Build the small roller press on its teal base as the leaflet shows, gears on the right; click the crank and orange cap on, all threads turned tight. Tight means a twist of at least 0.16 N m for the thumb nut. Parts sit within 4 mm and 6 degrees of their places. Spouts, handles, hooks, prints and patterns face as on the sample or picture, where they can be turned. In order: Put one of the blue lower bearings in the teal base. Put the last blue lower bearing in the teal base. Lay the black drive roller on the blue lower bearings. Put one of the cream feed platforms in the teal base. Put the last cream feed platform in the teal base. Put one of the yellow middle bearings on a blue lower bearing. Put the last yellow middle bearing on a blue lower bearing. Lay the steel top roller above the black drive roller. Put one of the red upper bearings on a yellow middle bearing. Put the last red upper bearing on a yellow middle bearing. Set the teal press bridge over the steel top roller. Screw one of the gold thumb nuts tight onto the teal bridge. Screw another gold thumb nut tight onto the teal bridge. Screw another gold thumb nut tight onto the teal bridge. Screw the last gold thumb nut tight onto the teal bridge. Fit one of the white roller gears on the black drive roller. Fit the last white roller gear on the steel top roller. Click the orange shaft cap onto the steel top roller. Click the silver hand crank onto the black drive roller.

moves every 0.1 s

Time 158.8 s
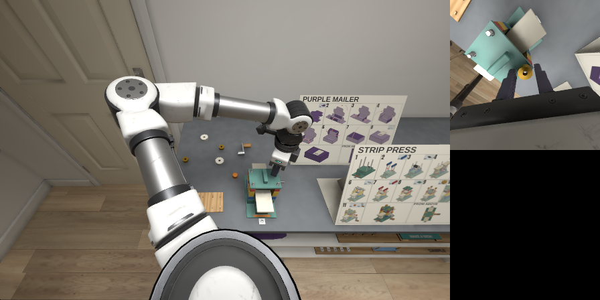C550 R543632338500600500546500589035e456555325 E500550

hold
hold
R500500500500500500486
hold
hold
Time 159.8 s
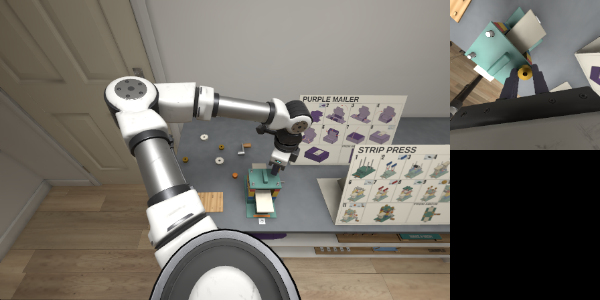C550 R543632338500600500548500588026e456556325 E500550

R500500500500544500500
R500500500500553500500
R500500499500555500500
R500500499500556500500
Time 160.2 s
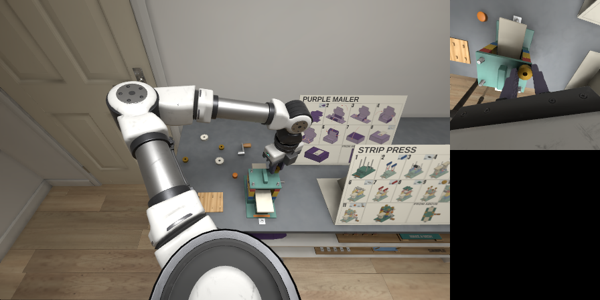C550 R543632338500600500590500545026e455559326 E500550

R500500499500555500500
R500500499500555500500e498509501
R500500499500555500500
R499500499500555500500
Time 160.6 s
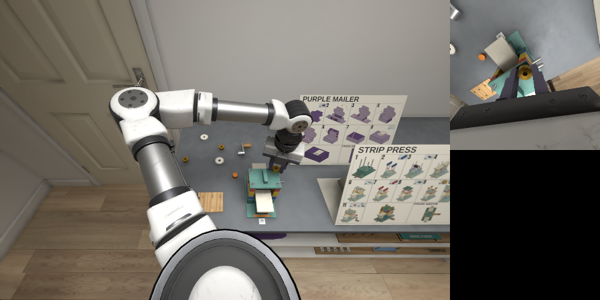C550 R543632338500600500590500457026e455562326 E500550

R499500499500556500500
R499500499500556500500
R499500499500555500500
R499500499500555500500
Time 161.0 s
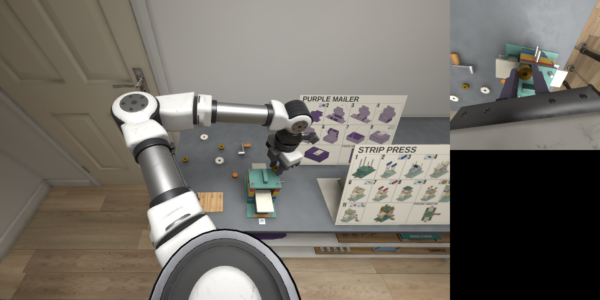C550 R543632338500600500531500405026e454565326 E500550

R499500500500555500500
R499500500500555500500
R499500500501555500500
R499500500501555500500
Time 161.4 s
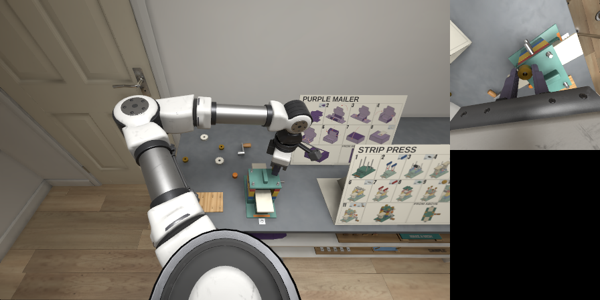C550 R543632338501600500453500412026e454567326 E500550

R499500500500555500500
R499500500500555500500e501509501
R499500500501556500500
R499500500501556500500
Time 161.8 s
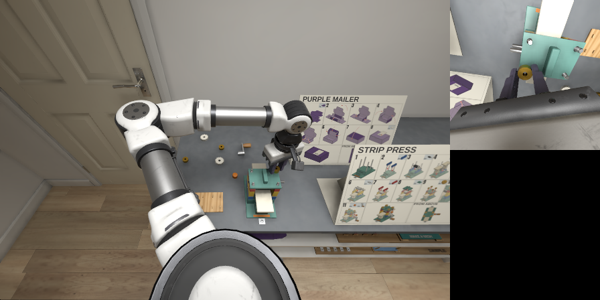C550 R543632338501600500404501473026e454570327 E500550

R500500500500555500500
R500500500500555500500
R500500500500555500500
R500500500501555500500
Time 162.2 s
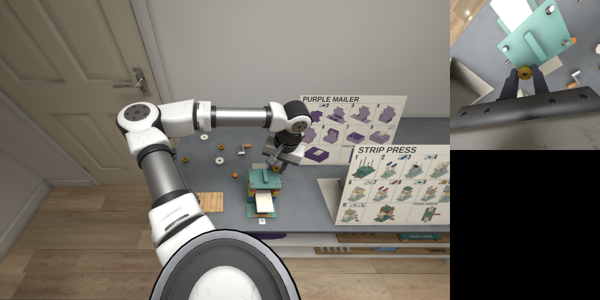C550 R543632338500600500414500551026e454571327 E500550

R500500500501550500510
R500500500500531500509
hold
hold
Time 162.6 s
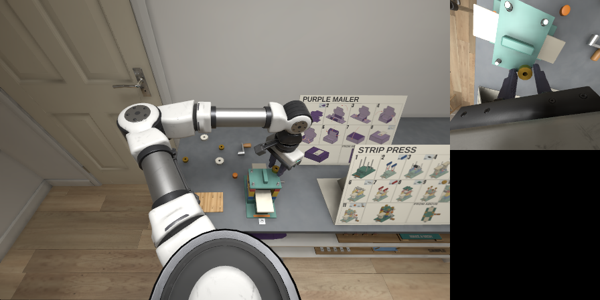C550 R543632338500600500447500585036e454572327 E500550

R500500500500495500500
R500500500500476500500
R500500500500456500500
R500500500500446500500e501499500
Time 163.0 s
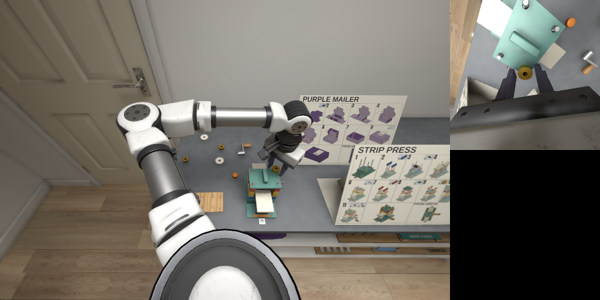C550 R543632338500600500429500570036e454571327 E500550

R500500500500445500500
R500500500500445500500
R500500500500445500500
R500500500500445500500
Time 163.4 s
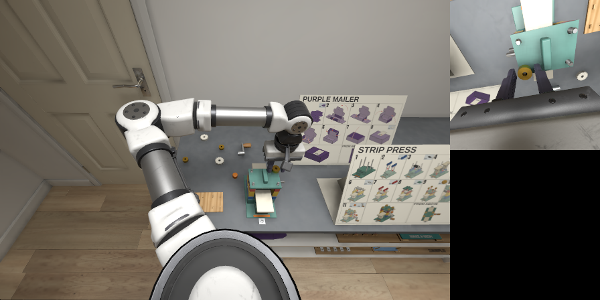C550 R543632338500600500401500487035e454569327 E500550

R500500500500445500500
R500500500499445500500e500499500
R500500500499445500500
R500500500500445500500
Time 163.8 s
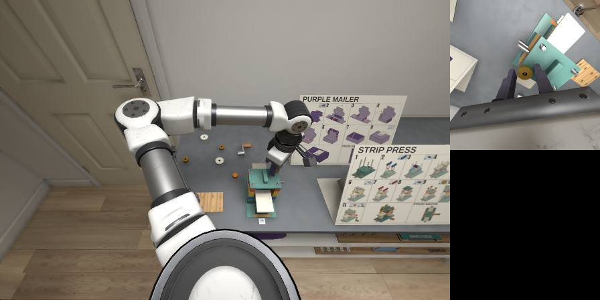C550 R543632338500600500441500420035e454568327 E500550

R500500500500445500500
R500500500500445500500
R500500500500445500500
R500500500500445500500e499496499
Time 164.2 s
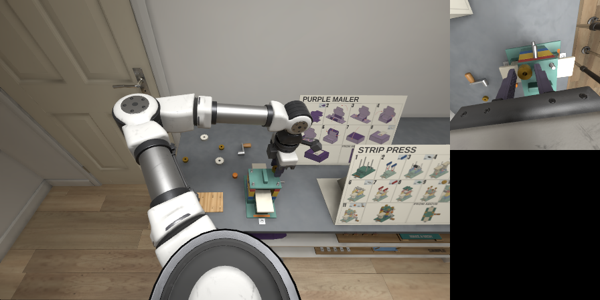C550 R543633338500600500507500400035e454565326 E500550

R500500500500445500500
R500500500500445500500
R500500500500445500500
R500500500500445500500e501497500
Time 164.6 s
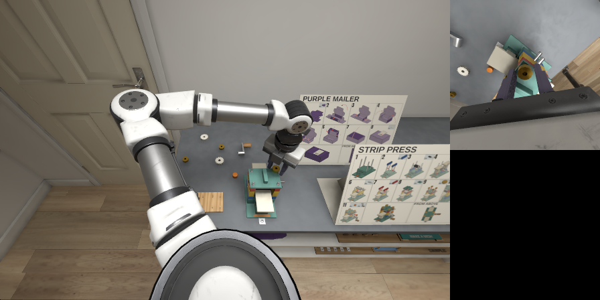C550 R543632338500600500583500444035e454562326 E500550

R500500500500445500500
R500500500500444500500
R500500500500445500500
R500499500500445500500
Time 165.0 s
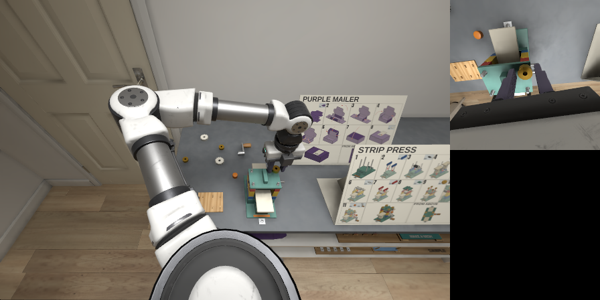C550 R543632338500600500598500521035e455560326 E500550

R500500500500445500500
R500500500500445500500
R500500500499450500500e500494499
R500500500500469500500
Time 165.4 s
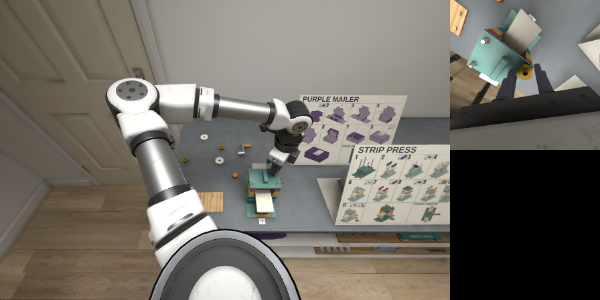C550 R543632338500600500555500584035e456556325 E500550

R500500500500489500500
R500500500
hold
R500500500500500500486
hold
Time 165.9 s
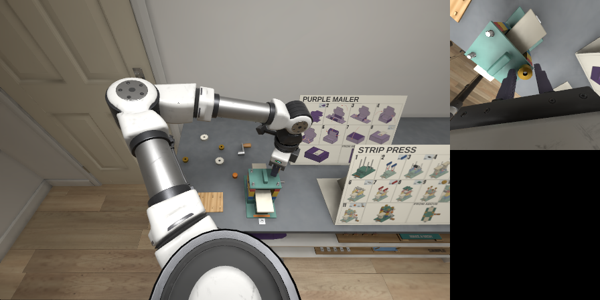C550 R543632338500600500546500589035e456556325 E500550

hold
hold
hold
hold
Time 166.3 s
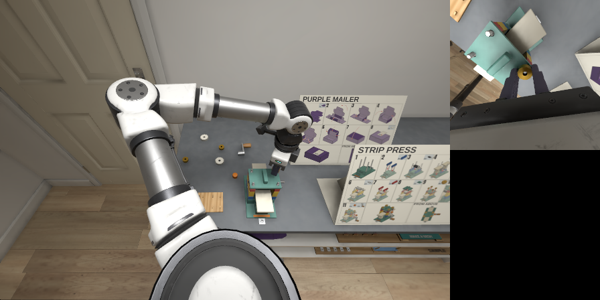C550 R543632338500600500546500589026e456556325 E500550

R500500500500505500493
R500500500500525500504
R500500500500544500500
R500500500500553500500
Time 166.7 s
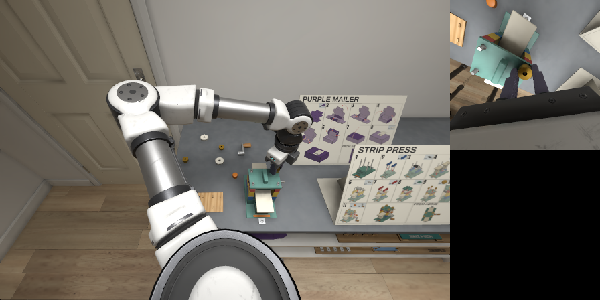C550 R543632338500600500579500561026e455558326 E500550

R500500500500555500500
R500500500500555500500
R500500500500555500500e497510501
R500500500500555500500
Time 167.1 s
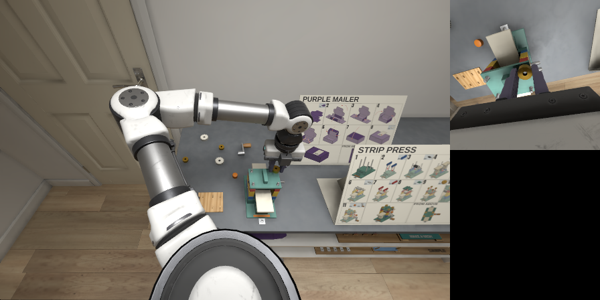C550 R543632338500600500599500485026e455561326 E500550

R500500500500555500500
R500500500500555500500
R500500500500555500500
R500500500500556500500
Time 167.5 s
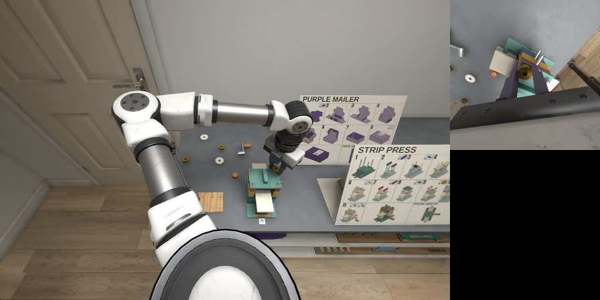C550 R543632338500600500558500419026e455564326 E500550

R500500500500556500500
R500500500500555500500
R500500500500555500500
R500500500500555500500
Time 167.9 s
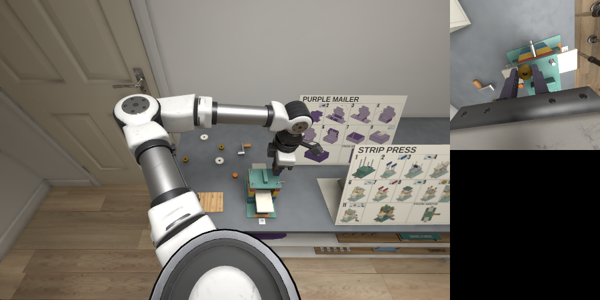C550 R543633338500600500481500402026e454566327 E500550

R500500500500555500500
R500500500500555500500e500509501
R500500500500555500500
R500500500500555500500
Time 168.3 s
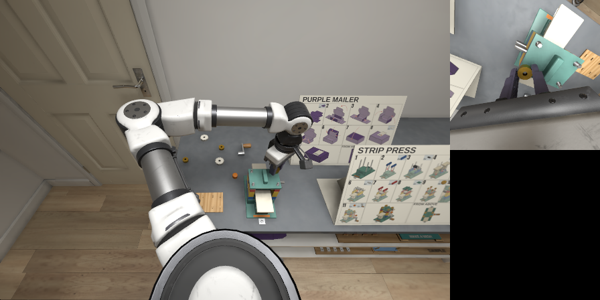C550 R543633338500600500416500445026e454569327 E500550

R500500500500555500500
R500500500500555500500
R500500500500555500500
R500500500500556500500
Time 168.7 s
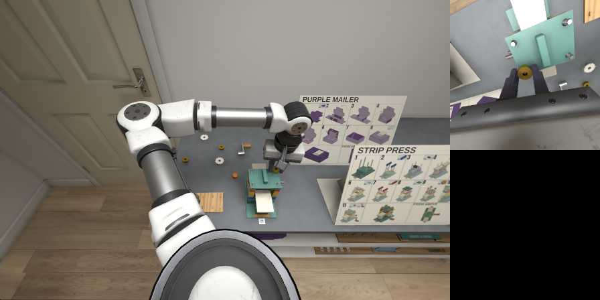C550 R543633338500600500403500523026e454570327 E500550

R500500500500556500500
R500501500500555500500
R500501500500550500510e499506500
R500500500500531500509
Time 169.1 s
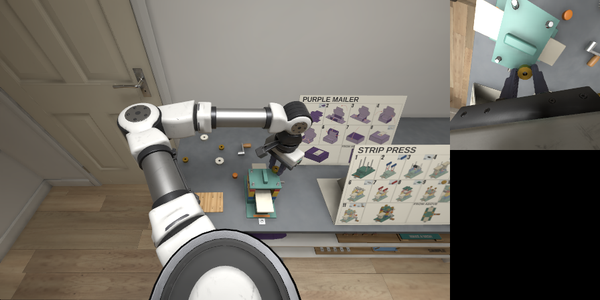C550 R543633338500600500444500583026e454572327 E500550

hold
hold
R500500499500495500500
R500501499500475500500
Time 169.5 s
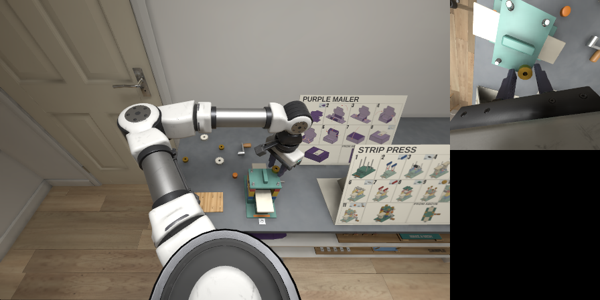C550 R543633338500600500441500581035e454572327 E500550

R500501500500456500500
R500500500500447500500
R500499500500445500500
R500500500500444500500e500499500
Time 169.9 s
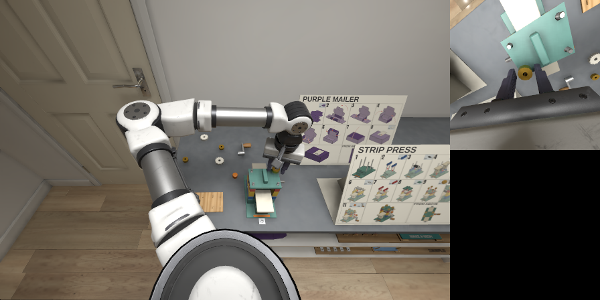C550 R543633338500600500401500517035e454570327 E500550

R500500500500445500500
R500500500500445500500
R500500501500445500500
R500500500500445500500
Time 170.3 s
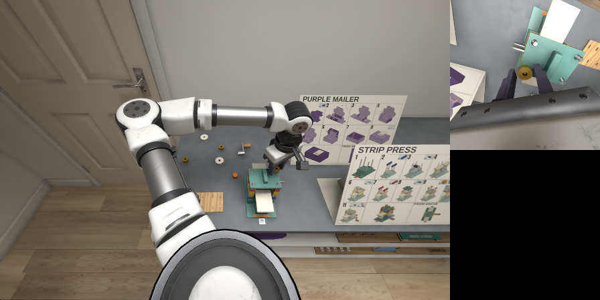C550 R543633338500600500419500441035e454569327 E500550

R500500500500445500500
R500500500500445500500e500499500
R500500500500445500500
R500500500500445500500
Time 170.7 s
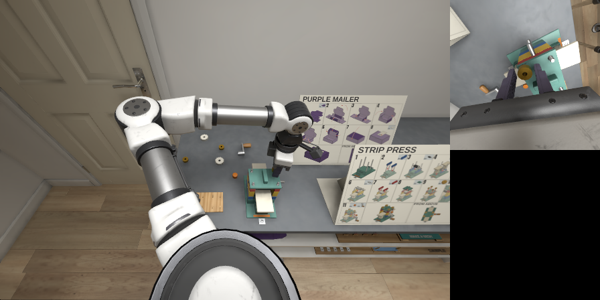C550 R543633338500600500477500403035e454568327 E500550

R499500500500445500500
R500500500500445499500
R500500500500445500500
R500500500500445500500
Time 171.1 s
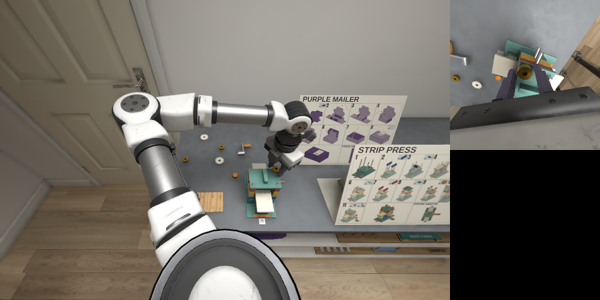C550 R543633338500600500562500422035e454565326 E500550

R500500500500445500500e499496499
R500500500500445500500
R500500500500445500500
R500500500500445500500
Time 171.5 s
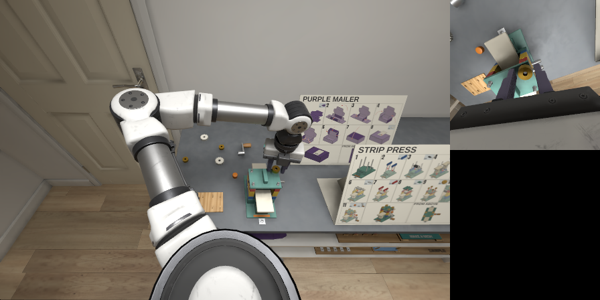C550 R543633338500600500600500491035e455562326 E500550

R500500500500445500500
R500499500500445500500e500495499
R500500500500445500500
R500500500500445500500
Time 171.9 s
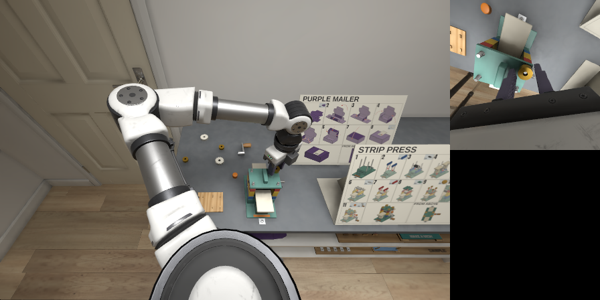C550 R543633338500600500576500565035e455559326 E500550

R500500500500450500500
R500500500500469500500
R500500500
hold
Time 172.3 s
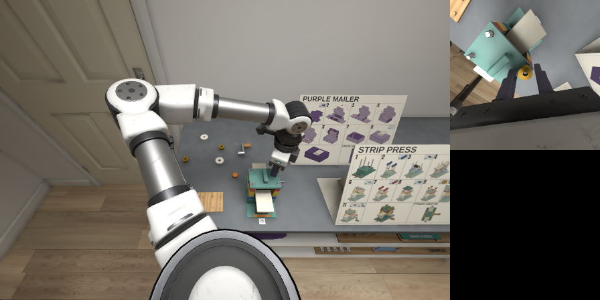C550 R543633338500600500546500589035e455557325 E500550

R500500500500500500500
hold
hold
R500500500500500500486
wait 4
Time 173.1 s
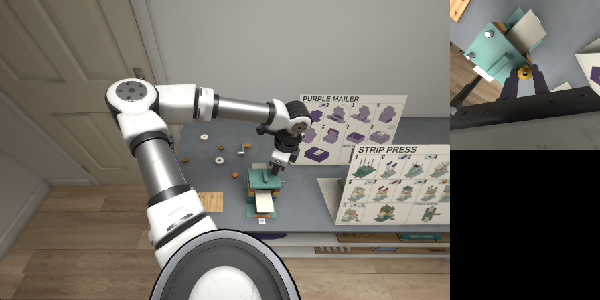C550 R543633338500600500546500589026e455557325 E500550

hold
R500500500500505500500
R500500500500525500493
R500500500500544500504
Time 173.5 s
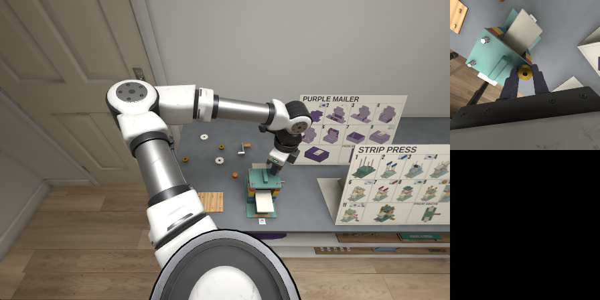C550 R543633338500600500566500575026e455557325 E500550

R500500500500553501500
R500500500500555501500
R500500499500555500500e499512502
R500500499500555500500
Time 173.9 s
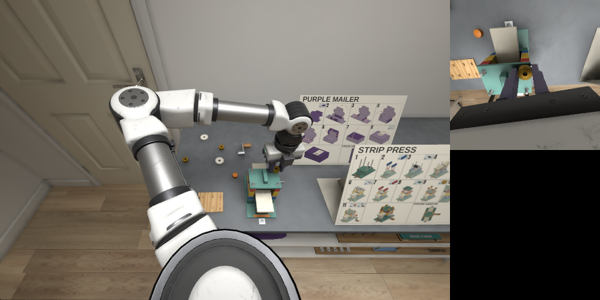C550 R543633338500600501599500515026e455561326 E500550

R500500499500555500500
R500500499500556500500
R499500500500556500500
R499500500500555500500
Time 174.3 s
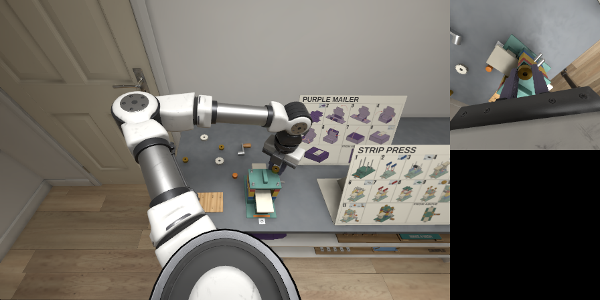C550 R543633338500600501573500431026e454564326 E500550

R499500500500555501500
R499500500500555501500
R499500500500555500500
R499500500501555500500
